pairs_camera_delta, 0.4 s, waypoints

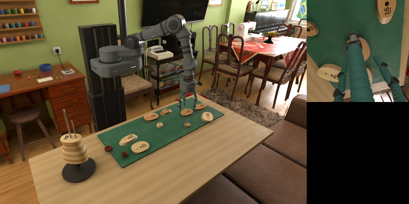R 214 38 1296, 1 87 49, -90 -21 38, 88. Base. Camera 1526, -1 -87 -49

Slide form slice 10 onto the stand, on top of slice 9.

position x=+3 y=+24 z=+17 rotation rx=+0.0 ry=-0.8 rz=-0.3 | base forward=+0 left=+0 turn_left=+0.0
